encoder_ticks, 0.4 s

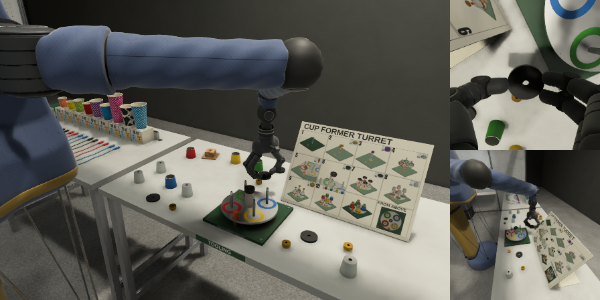R joints 88 50 -108 90 -70 -2 -17, 789 -409 84, 0 0 -100, -84 54 0, 45, tips 0 -35 159, 15 33 160, -15 33 160. Torso joints 833. Base. Camera -248 -944 710, 75 53 -40, 57 -82 -2
3045,2616,822,3077,1249,2023,1856,45,0,-35,159,15,33,160,-15,33,160,833,0,0,2048

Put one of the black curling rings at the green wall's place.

3083,2684,837,3241,1194,2006,1947,31,0,-30,158,15,28,158,-15,28,158,833,0,0,2048
